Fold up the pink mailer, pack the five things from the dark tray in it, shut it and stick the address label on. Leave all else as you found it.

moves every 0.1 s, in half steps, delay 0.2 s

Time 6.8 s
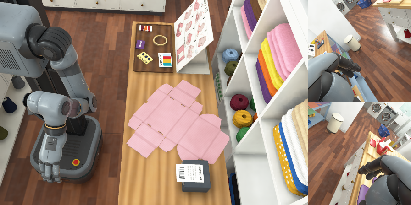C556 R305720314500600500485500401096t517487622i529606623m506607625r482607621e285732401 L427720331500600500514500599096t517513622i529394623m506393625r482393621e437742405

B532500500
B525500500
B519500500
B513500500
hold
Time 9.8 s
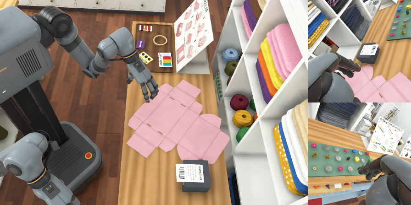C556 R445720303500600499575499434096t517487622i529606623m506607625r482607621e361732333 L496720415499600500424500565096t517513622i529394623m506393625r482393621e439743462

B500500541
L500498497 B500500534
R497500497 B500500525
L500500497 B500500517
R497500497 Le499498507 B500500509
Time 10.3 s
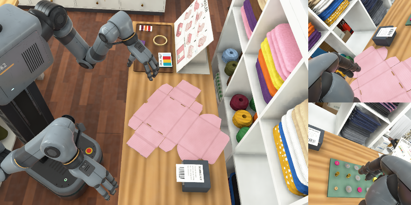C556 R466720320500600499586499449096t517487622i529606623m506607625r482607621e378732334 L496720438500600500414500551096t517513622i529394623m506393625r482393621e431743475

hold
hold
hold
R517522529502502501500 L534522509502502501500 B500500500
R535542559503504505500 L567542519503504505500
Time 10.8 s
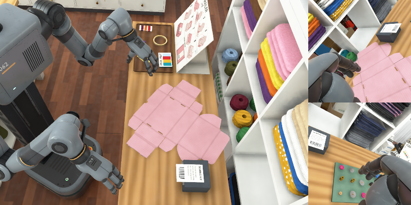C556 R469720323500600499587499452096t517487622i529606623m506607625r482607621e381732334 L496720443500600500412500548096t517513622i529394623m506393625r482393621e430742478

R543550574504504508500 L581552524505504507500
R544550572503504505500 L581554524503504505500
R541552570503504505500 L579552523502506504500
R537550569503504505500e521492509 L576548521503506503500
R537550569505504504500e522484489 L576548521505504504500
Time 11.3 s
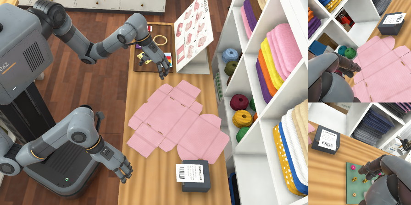C556 R478730337496600502586504449096t517487622i529606623m506607625r482607621e385733341 L511730447495600503414494550096t517513622i529394623m506393625r482393621e434741480

R538552567505504504500e525484495 L580550522505504504500
R540552568505504507500e532482505 L580552522503504505500
R540550571505504507500e538472497 L579552523503504505500
R538550570503504505500e542464490 L579550523503506503500
R538550567505506504500e545458493 L578550522503506503500
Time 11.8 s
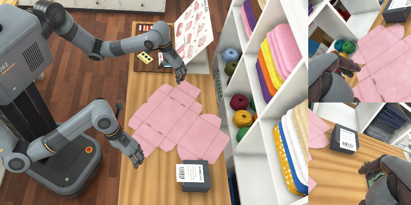C556 R487743354491599506584510446096t517487622i529606623m506607625r482607621e392730342 L530743453490599506416488554096t517513622i529394623m506393625r482393621e444735482

R538550564505506504500e548456501 L577550519505504504500
R539550566506504505500e550462520 L579550520505504504500
R541550567506504505500e546476545 L580550522503504503500
R538544564505504504500 L575546522503504503500
R523526542 L545526514
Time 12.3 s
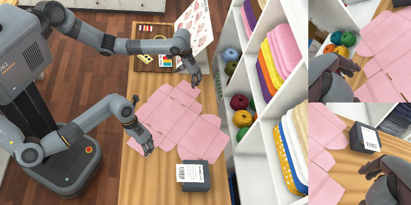C556 R499759374485598510580518442096t517487622i529606623m506607625r482607621e405719343 L553758459484598510420481557096t517513622i529394623m506393625r482393621e458724479

L515506504
hold
R494498498
hold
hold
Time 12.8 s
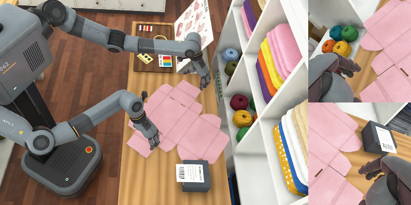C556 R504765383484598512578521441096t517487622i529606623m506607625r482607621e411717351 L563765462483598512422479558096t517513622i529394623m506393625r482393621e466715476

R503502503
L502502501
hold
hold
hold
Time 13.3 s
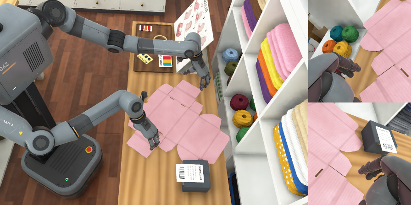C556 R505765383484598512578521441096t517487622i529606623m506607625r482607621e411717351 L563765462483598512422479558096t517513622i529394623m506393625r482393621e466715476

hold
R508522494t500501500r500497500 L503522497t500499500i500501500r500504500
R514542489t500509502i500495501m500497500r501494500 L503546493t500491503i500505502m500503501r501506500
R517550485t500501501i500498501m500498500r500498500 L506558489t500499500i500501500m500502500r500502500
R517548485t500504501i500496501m500495500r500496500 L506554489t500496501i499505501m500504500r500504500
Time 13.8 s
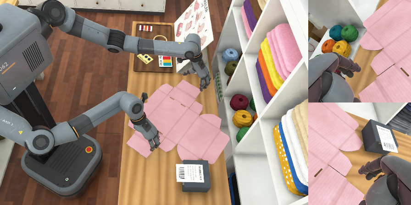C556 R505768383484598512578521441096t517488622i529606624m506607625r482605621e411717352 L564769462483598512422479558096t517512622i529395624m506393625r482396621e467715475

R510540490i500496500m500495500 L503544493t500498500m500504499
R504530495m500495500 L501534498m500504500
R501524498t500508501i500497500m500499500 L500526500t500493501i500503500m500501500
R500522500t500501500i500501500m500499500 L500522500t499500500i500501500m500502500
R500522500t500499500i500501500 L500522500t500501500
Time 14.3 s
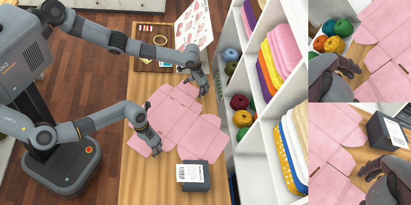C556 R508779380483598513578521442088t517494624i528598625m506600625r483600621e412717356 L565781460483598512422479558089t517506623i528401625m506399625r483401621e469713471

R500520500 L501520498i500499500
R500512500 L501512498
hold
hold
hold
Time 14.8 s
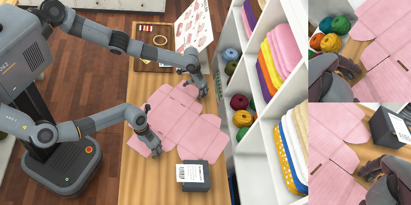C556 R509784380484598513578521442088t517495624i528599625m506600625r483600621e412718358 L565786460483598512421479558088t517506624i528401625m506400624r483401621e471710468

hold
hold
R498500499 L498498499
L496496499
R498498499
hold
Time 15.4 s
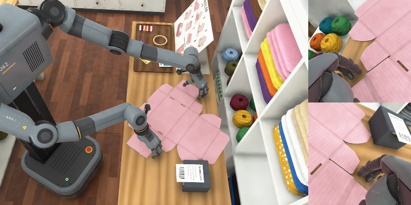C556 R509784380484598512578521442088t517495624i528599625m506600625r483600621e412718358 L565785460483598512422479558088t517506624i528401625m506401624r483401621e470710468

hold
hold
R500506500e504494495
R499510502e504492495 L500500500
R498508499e503496497
R498508499
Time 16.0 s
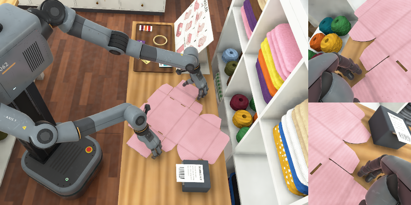C556 R509784380484598512579520442088t517495624i528599625m506599624r483600621e412717357 L564785460483598512422479558088t517506624i528401625m506401624r483401621e470711469

hold
Rm500500501
R497506503
R495502516 L491500498
R490500528e503498500 L483500496
R485500519503490503500e499496479 L476502498
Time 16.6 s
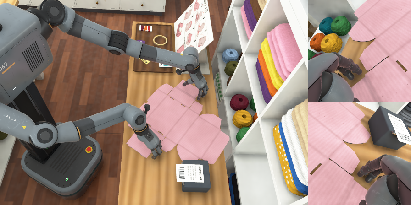C556 R509784380485598512579519441088t517495624i528599625m506599624r483600621e412717357 L564785460483598512421479558088t517506624i528401625m506401624r483401621e470711469

R483500496502482501500e491500464 L473500501
R483502483502480501500e485504462 L455500505500492500500
R482502480502478501500i500499500 L436500512500482500500
R484502482502478501500 L425502519500478500500
R484502485500478503500 L425502519500478500500
